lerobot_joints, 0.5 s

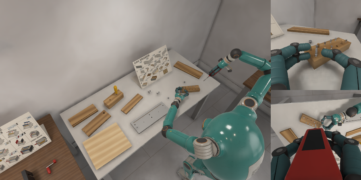R joints 108 108 -59 116 118 -85 -51, 421 -329 336, 27 22 -94, -3 97 22, 35, tips 0 -27 145, 12 24 146, -12 25 146. L joints 69 19 -63 71 -13 4 153, 563 -209 56, 39 -91 -11, -92 -39 -1, 22, tips 0 20 130, 12 -19 131, -12 -19 131. Torso joints 429. Base. Camera 28 759 1403, 48 -35 -80, -61 -80 -2
{"right_j1.pos": 107.7, "right_j2.pos": 108.5, "right_j3.pos": -59.4, "right_j4.pos": 116.2, "right_j5.pos": 117.8, "right_j6.pos": -85.4, "right_j7.pos": -50.9, "right_grip.pos": 28, "right_thumb_x.pos": 0.0, "right_thumb_y.pos": -27.0, "right_thumb_z.pos": 144.5, "right_index_x.pos": 11.5, "right_index_y.pos": 24.4, "right_index_z.pos": 145.7, "right_middle_x.pos": -11.5, "right_middle_y.pos": 25.5, "right_middle_z.pos": 146.1, "left_j1.pos": 69.1, "left_j2.pos": 18.9, "left_j3.pos": -62.8, "left_j4.pos": 71.5, "left_j5.pos": -13.0, "left_j6.pos": 4.4, "left_j7.pos": 152.9, "left_grip.pos": 18, "left_thumb_x.pos": 0.0, "left_thumb_y.pos": 20.1, "left_thumb_z.pos": 129.8, "left_index_x.pos": 11.5, "left_index_y.pos": -19.1, "left_index_z.pos": 131.4, "left_middle_x.pos": -11.5, "left_middle_y.pos": -19.2, "left_middle_z.pos": 131.0, "t1.pos": 428.6, "forward.pos": 0.0, "left.pos": 0.0, "turn_left.pos": 0.0}

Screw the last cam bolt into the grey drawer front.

{"right_j1.pos": 107.8, "right_j2.pos": 108.4, "right_j3.pos": -59.3, "right_j4.pos": 116.1, "right_j5.pos": 117.8, "right_j6.pos": -85.6, "right_j7.pos": -50.8, "right_grip.pos": 16, "right_thumb_x.pos": 0.0, "right_thumb_y.pos": 15.6, "right_thumb_z.pos": 122.0, "right_index_x.pos": 11.5, "right_index_y.pos": -11.5, "right_index_z.pos": 126.9, "right_middle_x.pos": -11.5, "right_middle_y.pos": -9.2, "right_middle_z.pos": 131.0, "left_j1.pos": 70.7, "left_j2.pos": 28.6, "left_j3.pos": -65.3, "left_j4.pos": 85.8, "left_j5.pos": -9.3, "left_j6.pos": -1.9, "left_j7.pos": 155.3, "left_grip.pos": 17, "left_thumb_x.pos": 0.0, "left_thumb_y.pos": 20.0, "left_thumb_z.pos": 129.8, "left_index_x.pos": 11.5, "left_index_y.pos": -18.5, "left_index_z.pos": 131.3, "left_middle_x.pos": -11.5, "left_middle_y.pos": -18.5, "left_middle_z.pos": 130.9, "t1.pos": 428.7, "forward.pos": -0.2, "left.pos": 0.1, "turn_left.pos": 0.0}
